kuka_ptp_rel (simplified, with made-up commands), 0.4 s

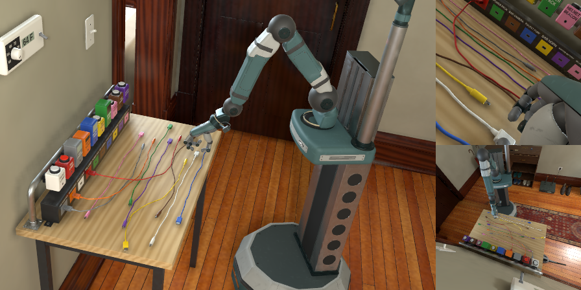R joints 6 33 131 -22 15, 525 -33 22, 5 17 -98, 95 -31 0, 15, tips 17 26 106, 18 68 108, 6 43 75. Torso joints 622. Base. Camera 896 1673 1216, -21 -81 -55, -98 18 11

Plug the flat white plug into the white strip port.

PTP_REL {A1 -0.06, A2 3.84, A3 -1.30, A4 -2.43, A5 -0.03}
GRIP(15.2)
